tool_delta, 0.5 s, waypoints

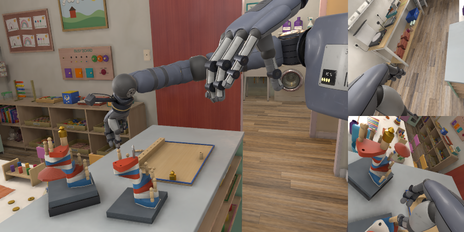R -214 323 871, 4 100 -6, -56 8 83, 23, tips 15 29 124, 24 66 125, 6 67 124, -10 40 65, -21 39 59. L 109 77 426, 0 100 0, 95 0 32, 96, tips 15 12 123, 21 -106 124, 4 -106 125, -13 -107 122, -28 -104 102. Base. Camera 541, -1 26 96, 100 5 0

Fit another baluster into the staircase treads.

R497481496491501500501t500498501i500501500m500499500r500500501l500500501 L500501500500500500500 B500500500
